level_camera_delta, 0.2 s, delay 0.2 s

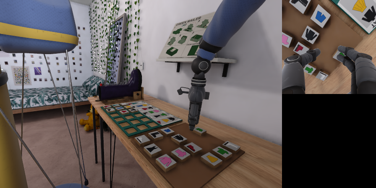R 255 265 564, 0 100 0, 43 0 90, 52, tips 0 -38 176, 15 37 178, -15 37 178. Camera 1083, 1 23 97, 100 -4 0

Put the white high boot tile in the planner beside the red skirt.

R581501444500527499501t500500500i500499500m500500500
